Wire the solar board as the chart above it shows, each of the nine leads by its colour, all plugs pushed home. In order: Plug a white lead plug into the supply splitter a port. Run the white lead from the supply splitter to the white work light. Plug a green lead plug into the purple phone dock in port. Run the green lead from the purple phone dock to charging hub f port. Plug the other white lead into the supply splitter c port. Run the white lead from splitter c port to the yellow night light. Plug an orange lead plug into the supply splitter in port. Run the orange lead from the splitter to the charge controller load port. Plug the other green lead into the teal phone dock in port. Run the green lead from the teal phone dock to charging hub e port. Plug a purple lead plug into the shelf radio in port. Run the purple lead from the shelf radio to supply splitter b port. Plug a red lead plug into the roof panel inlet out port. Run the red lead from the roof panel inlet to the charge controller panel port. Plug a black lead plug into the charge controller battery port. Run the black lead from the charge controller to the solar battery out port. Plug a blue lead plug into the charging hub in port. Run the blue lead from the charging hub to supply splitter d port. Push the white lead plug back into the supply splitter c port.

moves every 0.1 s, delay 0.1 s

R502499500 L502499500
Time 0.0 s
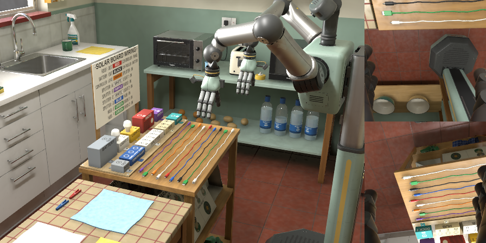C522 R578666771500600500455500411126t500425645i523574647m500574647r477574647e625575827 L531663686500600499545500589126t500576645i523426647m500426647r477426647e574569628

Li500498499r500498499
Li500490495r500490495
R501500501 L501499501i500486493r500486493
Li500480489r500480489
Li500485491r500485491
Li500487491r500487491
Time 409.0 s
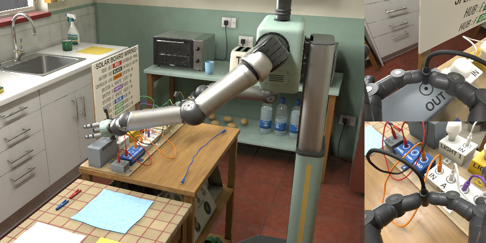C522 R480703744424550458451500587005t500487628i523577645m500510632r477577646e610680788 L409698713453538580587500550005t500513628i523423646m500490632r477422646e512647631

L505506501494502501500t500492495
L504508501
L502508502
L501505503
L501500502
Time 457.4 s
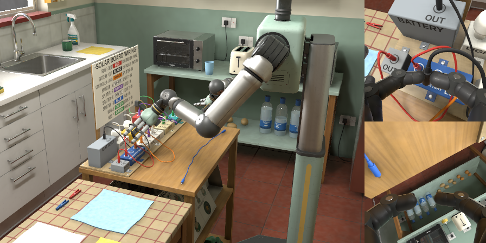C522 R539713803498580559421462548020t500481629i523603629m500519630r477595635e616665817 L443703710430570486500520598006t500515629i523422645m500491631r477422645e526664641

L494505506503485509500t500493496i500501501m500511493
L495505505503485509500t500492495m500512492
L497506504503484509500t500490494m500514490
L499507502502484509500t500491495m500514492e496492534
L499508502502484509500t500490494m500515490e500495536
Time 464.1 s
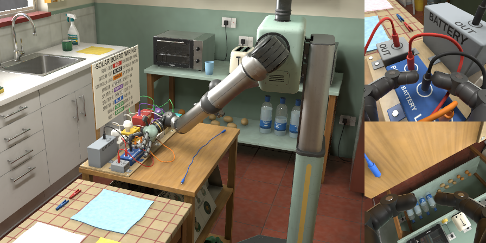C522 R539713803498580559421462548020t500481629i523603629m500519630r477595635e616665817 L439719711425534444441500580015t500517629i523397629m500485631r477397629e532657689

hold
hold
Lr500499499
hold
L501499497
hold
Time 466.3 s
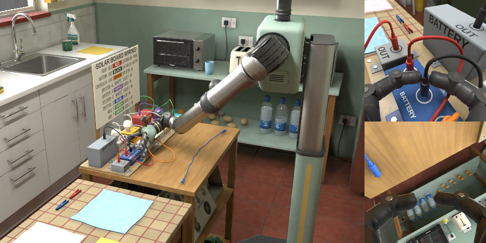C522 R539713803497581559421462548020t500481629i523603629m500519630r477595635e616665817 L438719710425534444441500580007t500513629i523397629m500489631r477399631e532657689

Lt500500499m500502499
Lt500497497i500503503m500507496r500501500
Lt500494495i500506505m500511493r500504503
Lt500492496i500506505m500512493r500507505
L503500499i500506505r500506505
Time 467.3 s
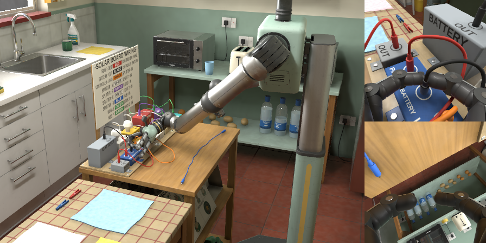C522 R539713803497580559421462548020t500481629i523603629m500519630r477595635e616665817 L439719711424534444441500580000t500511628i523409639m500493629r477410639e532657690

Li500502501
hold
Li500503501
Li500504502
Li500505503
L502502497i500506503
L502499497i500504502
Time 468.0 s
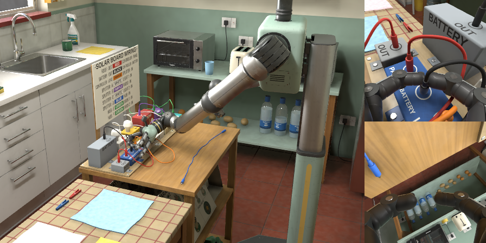C522 R539713803497580559421462548020t500481629i523603629m500519630r477595635e616665817 L439719711424534444441500580000t500510627i523415642m500493629r477411640e532657690

L501499497t500496498i500497498m500508496r500497498
Lt500502500i500487492m500498500r500491493
Lt500507502i500482489m500492502
Lt500507502i500484489m500491502
Lt500507501i500489491m500491501r500495496
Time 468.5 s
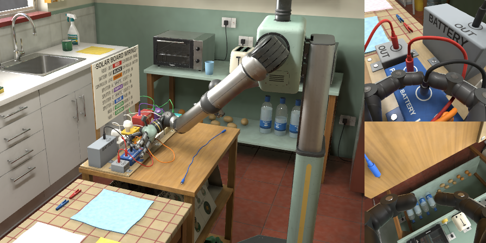C522 R539713803497581559421462548020t500481629i523603629m500519630r477595635e616665817 L438719711425535444441500580004t500512628i523409638m500491629r477406637e532657689

Lt500505501m500496501r500495496
Lt500504500m500499500
Lt500501500i500496496r500496497
Lt500499500i500496496r500496497
L501498499i500496496r500496496
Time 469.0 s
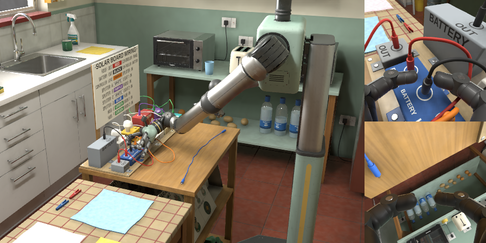C522 R539713803497581559421462548020t500481629i523603629m500519630r477595635e616665817 L439719711425534444441500580018t500519629i523401633m500483631r477402633e532657689

L502498499
L503498499r500496497
L503499499r500498498
Li500496496r500496496
Lr500498498
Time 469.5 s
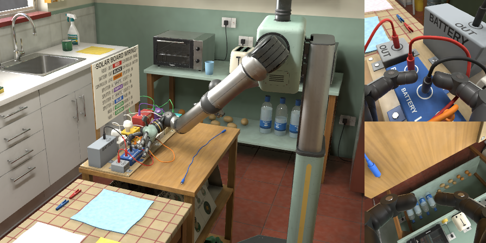C522 R539713803498581559421462548020t500481629i523603629m500519630r477595635e616665817 L439719711425534444441500580017t500518629i523402633m500483631r477399631e532657689

hold
hold
L500499498i500496496
L499499499t500498500m500502500
L499499499t500495500i500495496m500505500
Lm500505500
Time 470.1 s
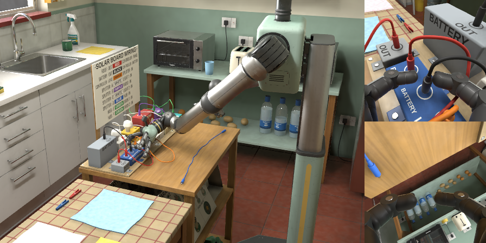C522 R539713803497581559421462548020t500481629i523603629m500519630r477595635e616665817 L439719711425534444440500580016t500518629i523402633m500484631r477397629e532657690

Lt500496500m500505500
Lt500502500m500505500
Lt500501499m500501499
Lt500497498i500501500m500506497r500503502
Lt500493496i500504503m500509494r500506505
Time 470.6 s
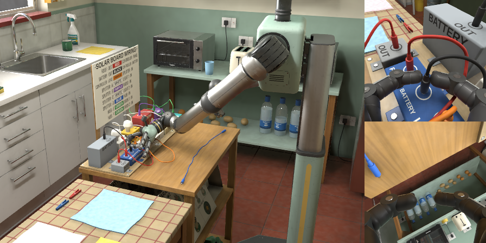C522 R539713803497581559421462548020t500481629i523603629m500519630r477595635e616665817 L439719711425534444440500580008t500515629i523398630m500489631r477397629e532657690

Lt500492496i500507505m500511494r500506505
L502500498i500506505r500506505
L502502497i500504503r500506505
L502505497t500493497i500502501m500510495r500507505
L503507497t500492496i500502501m500512493r500507504
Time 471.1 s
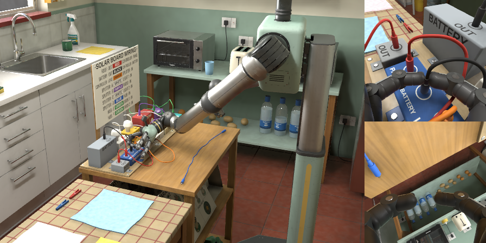C522 R539713803497581559421462548020t500481629i523603629m500519630r477595635e616665817 L439719711424534444441500580002t500512627i523409639m500492629r477405635e532657690

Li500502501r500507504
L502506497i500504503r500507504
Li500505503r500507504
Li500503502r500507504
Li500500499r500507503
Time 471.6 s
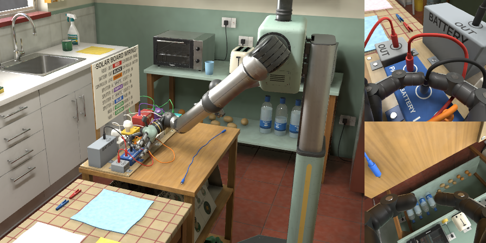C522 R539713803497581559421462548020t500481629i523603629m500519630r477595635e616665817 L439720711424534444441500580002t500512627i523412641m500492628r477414641e533657690

Li500500499
Li500501500
L501505495i500505503r500501501
L500506494i500506503
L500507494
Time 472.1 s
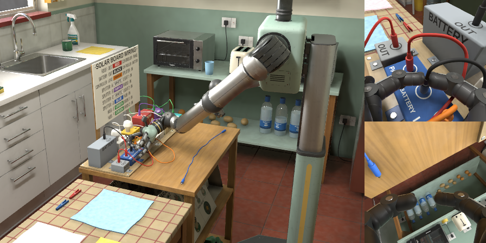C522 R539713803497581559421462548020t500481629i523603629m500519630r477595635e616665817 L439720711424535444441500580002t500512627i523416642m500492628r477422645e532657690

L502508496
L504507497
L504509497
L504511497
L505512497
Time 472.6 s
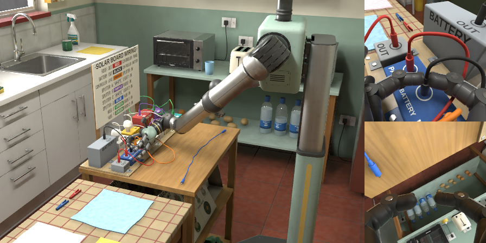C522 R539713803497580559421462548020t500481629i523603629m500519630r477595635e616665817 L438721710424534444441499580002t500512627i523421645m500492628r477422645e533657691

Le507500507
hold
hold
hold
hold
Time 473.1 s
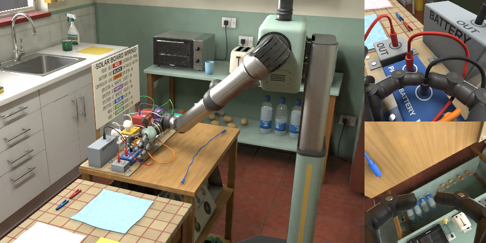C522 R539713803497580559421462548020t500481629i523603629m500519630r477595635e616665817 L438721710424534444440499580002t500512627i523421645m500492628r477422645e534656692

L503505497
L502499497i500501500
L501499497t500496498i500494497m500508496r500494497
L502499497t500502501i500484491m500499500r500486492
Lt500506502i500483490m500492502r500482490
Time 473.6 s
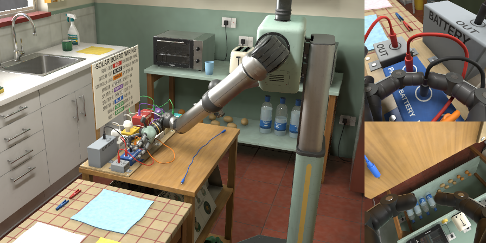C522 R538713803498581559421462548020t500481629i523603629m500519630r477595635e616665817 L438720710425535444441500580002t500511627i523419644m500492628r477420644e533657691

Lt500507502i500487491m500491502r500480486
Lt500507502i500488491m500491502r500487490
Lm500496501
Lt500502501m500499501r500497497
L501497499t500501500
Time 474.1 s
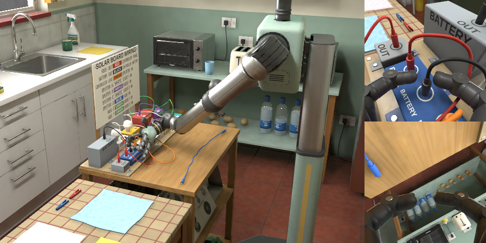C522 R539713803498581559421462548020t500481629i523603629m500519630r477595635e616665817 L438721710425534444441500580018t500519629i523399630m500483631r477399630e534657691

L504491501t500504500m500497500
L507483503t500507500m500493500
L508476504t500510501m500490499
L508471505501499499500t500510500m500491500
L510469510502499497500t500507500e486491497
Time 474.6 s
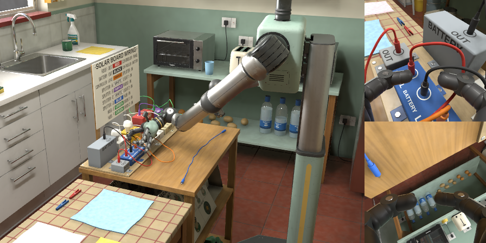C522 R539713803498580559421462548020t500481629i523603629m500519630r477595635e616665817 L441713712425535444441500580033t500526629i523397629m500476631r477398629e532657689

L512470516503500495500e480486495
L509479514502504493500t500503500e478486488
L503489507499508491500e478490479
L498497500497511490500t500501500e481496471
L497500497496513490500t500499500
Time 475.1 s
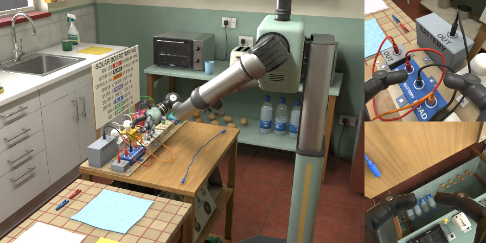C522 R539713803497581559421462548020t500481629i523603629m500519630r477595635e616665817 L444703719426546451448507585042t500531629i523397629m500472631r477398629e521651683

L498501496496514490500t500499500
L500502496495514490500
L501502494495515490500
L502503492495515490500
L503502490495514491500
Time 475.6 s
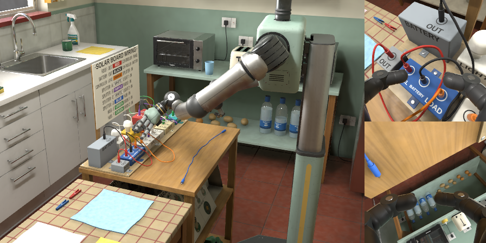C522 R539713803497581559421462548020t500481629i523603629m500519630r477595635e616665817 L443704717425557467476522594041t500530629i523397629m500472631r477398629e517653666

L505502489494514491500
L507503488494514491500
L509503487494514490500
L511503486494514491500
L512504485494514491500
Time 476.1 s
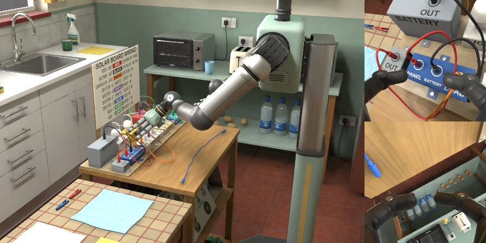C522 R539713803498581559421462548020t500481629i523603629m500519630r477595635e616665817 L446706712429567480507535593041t500530629i523397629m500472631r477398629e520659649

L513504484493513491500
L514504483493514491500
L516504482493514491500
L517505480492513491500
L518504479492513491500
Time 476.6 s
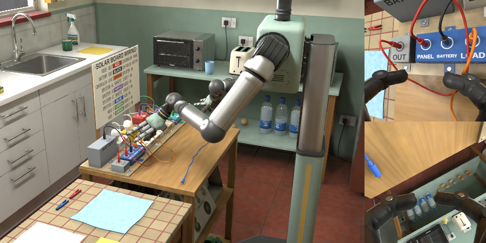C522 R539713803498580559421462548020t500481629i523603629m500519630r477595635e616665817 L454708703437577488537544582041t500530629i523397629m500472631r477398629e531666635

L520505479492514491500
L520506479492513492500
L520506479492512492500
L522506478491512491500
L523507477490513491500
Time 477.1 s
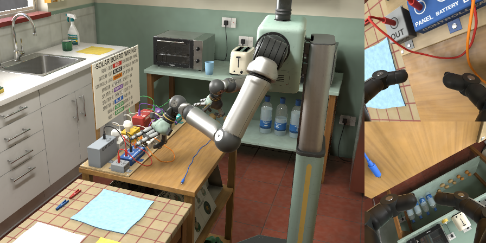C522 R539713803498580559421462548020t500481629i523603629m500519630r477595635e616665817 L465712691447584489563547562041t500530629i523397629m500472631r477398629e544672626

L522507478490513492500
L523507478490512492500
L523507479490511492500
L524508479489511491500t500498500m500502500
L524509479489511491500t500494500m500505500
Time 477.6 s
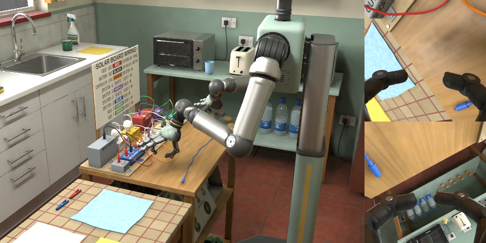C522 R539713803498580559421462548020t500481629i523603629m500519630r477595635e616665817 L478716679458589483582545535041t500530629i523397629m500472631r477398629e554673618

R501501499 L522509480489511492500t500491500m500509500
R505508498498499500500 L522510482488511492500t500496500m500505500
R509515496496498499500 L522511483487511491500t500497500m500505500
R512518495496498498500 L521511484487510492500m500504500
R513518494497497496500 L520511486487509492500t500498500e500498496
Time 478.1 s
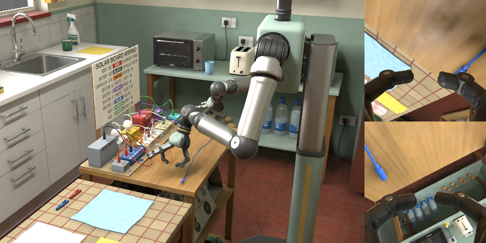C522 R541718801498583556419465548020t500481629i523603629m500519630r477595635e618665817 L490722669468590471593536507027t500524629i523397629m500479631r477398629e557671612

R512517494497498494500 L517512488487509492500t500497500e498500500
R512518494497500493500 L516513491487508492500t500501500
R511518495498502493500 L512510493489506493500t500498499i500501501m500505498r500501502
R509517495499503494500 L508506496492504495500t500499500i500500499m500500499r500499500
R506510497500502496500 L505503498t500498499m500501499
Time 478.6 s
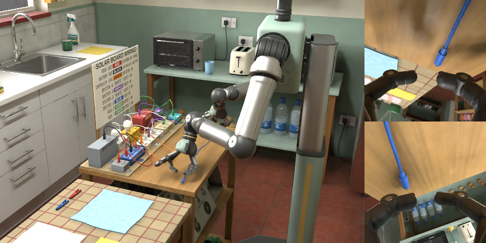C522 R547728799507585552416477549020t500481629i523603629m500519630r477595635e622669812 L498728663474585455597522487021t500522629i523398629m500484630r477398629e555670611

Lt500498500i500499499m500498501
L501499500500500500500t500498500i500496497
L501499500i500496496
R502501500 L501501500i500498498
R510508502500503500500 L505506498497502501500
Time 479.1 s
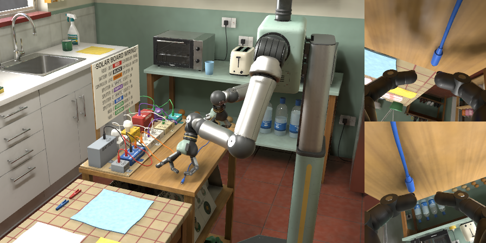C522 R548730798510585552416479550020t500481629i523603629m500519630r477595635e622670810 L498729663475585453597520485020t500520629i523398629m500483631r477398630e555670611

R517514504500505500500 L509512497493504501500
R512516503 L506514498495503501500
R505515501 L503514499
R501512499 L501512499
R500508499 L501509499
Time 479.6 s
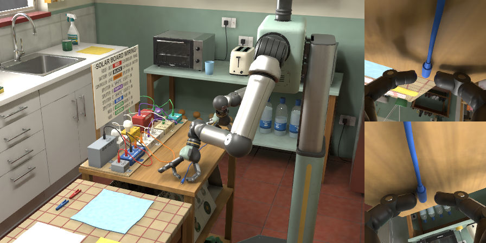C522 R553737799512585552418479554020t500481629i523603629m500519630r477595635e624669810 L501736662472581449596521480020t500520629i523397629m500482631r477398630e552669611

R500505499t500499501 L501504500
hold
R499504500500501501500t500498502
Rt500497503 Lt500502502
hold
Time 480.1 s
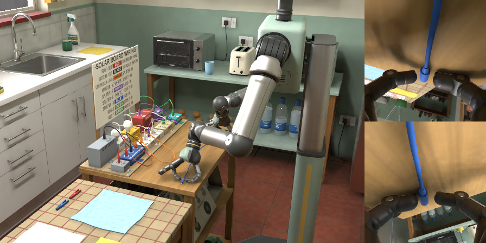C522 R553738799513585551418480554019t500482627i523603629m500519630r477595635e624670809 L501737662473581449596520480018t500518627i523397629m500482631r477398630e552670612

Lt500502503
R499504499t500497504 L500502502t500503503
R499503498t500499503m500498500r500507494 L500501503t500501502m500502500r500499499
Rt500503502m500495500 L500501503t500497501m500505500
Lt500496501
Rt500503501m500495500 Lm500505500r500499499
Rt500503501m500495500 Lt500497501m500505500
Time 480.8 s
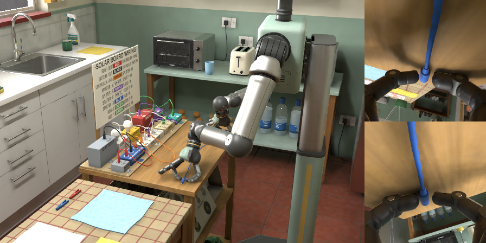C522 R553738799513585551418480554014t500484628i523603629m500515631r477599632e624670809 L501737663472581449596520480013t500517628i523397629m500486631r477398630e552670612

Rm500495500 Lt500497501m500505500
Rt500503501m500495500 Lt500497501m500505500
Rt500500501m500499500 Lt500501500m500501499
Ri500499501m500497498r500502498 Lt500500499i500503503m500504497r500500499
R499503501t500501500i500496503m500496497r500499501 Lt500499499i500506505m500505497r500503503
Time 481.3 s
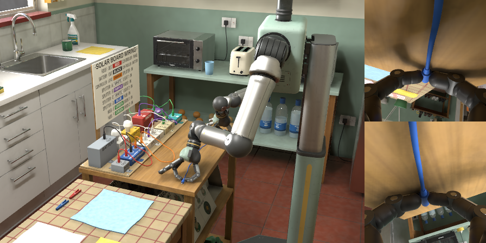C522 R553738799513585551418480554007t500486628i523603629m500511631r477600632e624670809 L501737663472581449596520480006t500514629i523397629m500490631r477399631e552670612

Ri500494505r500496503 Lt500498499i500506505r500505504
Ri500493505m500495498r500495504 Li500506505r500505504
Ri500494505r500495504 Li500506505
R499501501i500494505r500495504 L501499500i500506505r500505503
R499500501i500493504 L501498500i500504503
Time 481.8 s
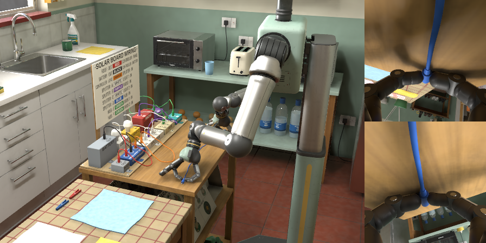C522 R553738799513585551418480554006t500486627i523595635m500510630r477595635e624670809 L501737663472581449596520480006t500514628i523404635m500490630r477405636e552670612

R500498500i500497502r500498501 L501497500i500501500m500504498r500503502
R501497500 L501495500t500498500i500498499m500503499r500504502
R501495500t500503499i500496502r500501499 L501494500i500498499r500502501
R501493500t500503499i500498501m500498499r500504497 L501494500i500501500
R501492500r500506496 L501492499t500498499i500500499r500498499
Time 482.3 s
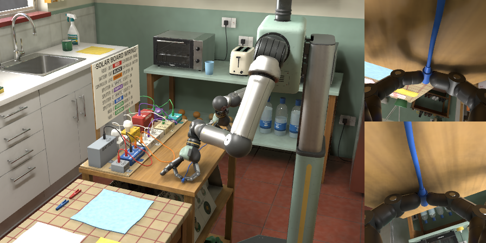C522 R553737799512585551418479554006t500485629i523590639m500509630r477588640e624670810 L501735663472581449596520480006t500514629i523406637m500491631r477412639e552670612

R501490500i500502499r500506495 L500490499i500498498m500504498
R501487500t500502499 L500487500
R501486500 L501486500
R501491500 L501491500
hold
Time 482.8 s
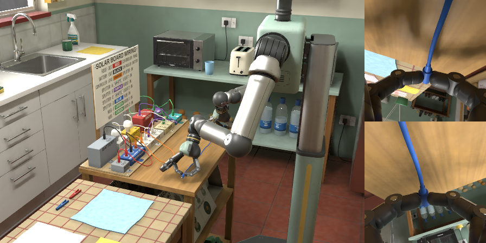C522 R553731799512585551419479554006t500486629i523590639m500510631r477591639e625669811 L501729663472581449596520480006t500514629i523410639m500491631r477409638e552669611

hold
hold
hold
Ri500501499m500497499r500506496
L501500501
hold
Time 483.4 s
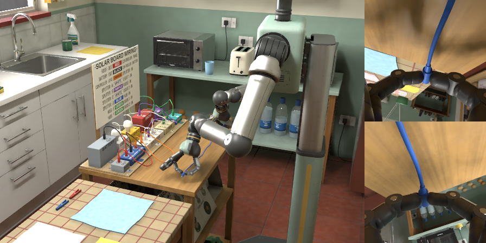C522 R553730799512585551419479554006t500486629i523590639m500510631r477591638e625669811 L501729663472581449596520480006t500514629i523410639m500491631r477409638e552669611

hold
hold
R496494499498502505500t500504498i500499500m500494497r500501499 L499496503503499502500t500495497m500506497
R492489498496504509500t500506497i500495503m500491496r500499501 L497493507507496503500t500494496i500497498m500509495r500504502
R487486497494506512500i500493504m500491495r500497502 L496491511510495504500t500493496i500499499r500506503
R483485497494508514500t500507496r500497502 L495492513512495505500i500501500r500507504
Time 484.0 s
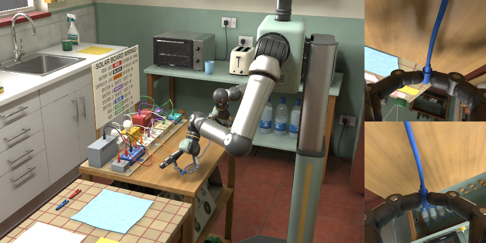C522 R551728799508587548422476557006t500486629i523589639m500509631r477593637e626669811 L500727665472583452596524484006t500514629i523409639m500491631r477410639e552669611

R480485496494508515500i500494503r500497502 L493493515512494506500i500502501r500507504
R478485495494508515500i500494503m500489494r500496502 L493494515512494506500i500505503r500506503
R475485494493509515500i500495503m500490494r500496502 L493494515512493506500i500507504r500505503
R474487493494509514500i500496502r500496502 L494495515512493506500
R473488492495509514500r500495503 L493495515512494506500
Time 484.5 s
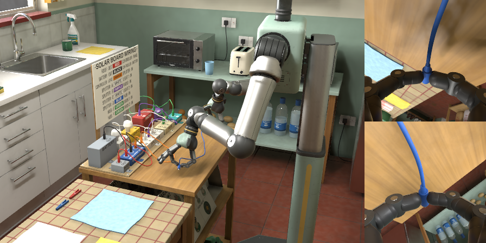C522 R538720796490592537440465572005t500486629i523580644m500509631r477587640e628671807 L496724674467589468594535502006t500514629i523413641m500491631r477420644e555670612

R471487491494509515500m500490495r500494503 L492495515512494506500i500504502r500502500
R469487491494510515500 L492495515512494505500
R468489491495511514500 L491495515512493505500
R468490491495511513500r500497501 L492495514512493506500i500503501
R467490491495511514500 L491494514512493506500
